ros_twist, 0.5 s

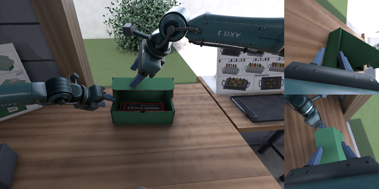R 522 27 218, 31 49 -81, 94 -1 35, 62. L 547 143 79, 58 -43 -69, -2 -85 52, 44. Base. Camera 114 0 450, 79 0 -61, 0 -100 0

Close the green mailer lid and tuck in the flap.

right_twist: {linear: {x: 0.003, y: 0.001, z: -0.106}, angular: {x: 0.00, y: 0.00, z: 0.00}}
right_gripper: {position: 0.062}
left_twist: {linear: {x: 0.000, y: 0.000, z: 0.000}, angular: {x: 0.00, y: 0.00, z: 0.00}}
left_gripper: {position: 0.044}
cmd_vel: {linear: {x: 0.000, y: 0.000}, angular: {z: 0.000}}
